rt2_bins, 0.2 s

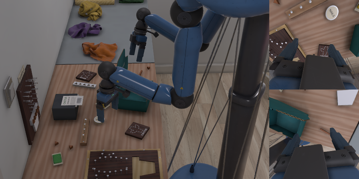R 522 -115 158, 3 29 -96, 82 -55 -14, 94. L 373 323 131, 4 0 -100, 4 -100 0, 94. Base. Camera -461 1323 1173, 46 -67 -58, -83 -56 -1

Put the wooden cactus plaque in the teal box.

0 128 128 128 128 128 128 0 104 106 114 128 120 132 0 128 128 128
